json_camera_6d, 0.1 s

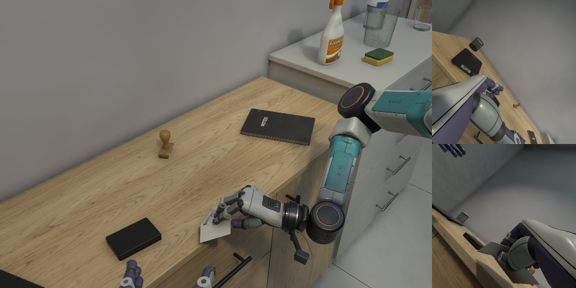R 9 164 889, -81 37 45, -55 -75 -37, 0, tips 15 44 121, 24 53 121, 6 54 122, -8 28 66, -17 30 57. L -64 173 553, 29 -54 79, 93 -4 -37, 93, tips 15 10 122, 21 -103 119, 4 -105 123, -13 -106 119, -28 -101 98. Camera 689, 0 -82 -57
{"right": {"position": [0.009, 0.164, 0.889], "rotation": [-0.202, 0.548, -0.812, -0.548, -0.750, -0.370], "gripper": 0.000, "thumb": [0.015, 0.044, 0.121], "index": [0.024, 0.053, 0.121], "middle": [0.006, 0.054, 0.122], "ring": [-0.008, 0.028, 0.066], "little": [-0.017, 0.030, 0.057]}, "left": {"position": [-0.064, 0.173, 0.553], "rotation": [-0.225, -0.844, -0.487, 0.930, -0.037, -0.365], "gripper": 0.093, "thumb": [0.015, 0.010, 0.122], "index": [0.021, -0.103, 0.119], "middle": [0.004, -0.105, 0.123], "ring": [-0.013, -0.106, 0.119], "little": [-0.028, -0.101, 0.098]}}

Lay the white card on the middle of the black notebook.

{"right": {"position": [0.013, 0.131, 0.876], "rotation": [-0.264, 0.537, -0.801, -0.616, -0.733, -0.288], "gripper": 0.000, "thumb": [0.017, 0.051, 0.117], "index": [0.022, 0.048, 0.119], "middle": [0.006, 0.049, 0.120], "ring": [-0.008, 0.028, 0.065], "little": [-0.016, 0.030, 0.057]}, "left": {"position": [-0.063, 0.172, 0.553], "rotation": [-0.224, -0.844, -0.487, 0.931, -0.037, -0.364], "gripper": 0.093, "thumb": [0.015, 0.010, 0.122], "index": [0.021, -0.103, 0.119], "middle": [0.004, -0.105, 0.123], "ring": [-0.013, -0.106, 0.119], "little": [-0.028, -0.101, 0.098]}}
